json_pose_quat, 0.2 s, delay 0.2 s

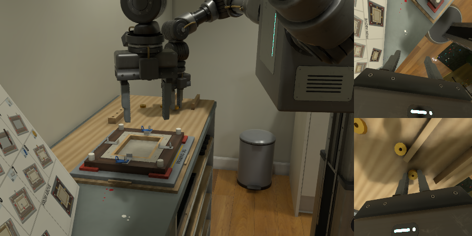R 381 -495 30, 0 0 -100, -72 -69 0, 24. L 396 249 236, 0 0 -100, -96 -28 0, 64. Base. Camera 300 968 472, 5 -95 -32, -100 -5 1
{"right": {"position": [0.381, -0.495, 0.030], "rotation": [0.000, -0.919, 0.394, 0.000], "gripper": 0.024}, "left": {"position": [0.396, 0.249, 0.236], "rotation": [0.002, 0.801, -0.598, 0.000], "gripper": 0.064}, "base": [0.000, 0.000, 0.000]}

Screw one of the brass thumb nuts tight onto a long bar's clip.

{"right": {"position": [0.422, -0.399, 0.052], "rotation": [0.000, -1.000, 0.029, -0.001], "gripper": 0.000}, "left": {"position": [0.397, 0.250, 0.236]}}
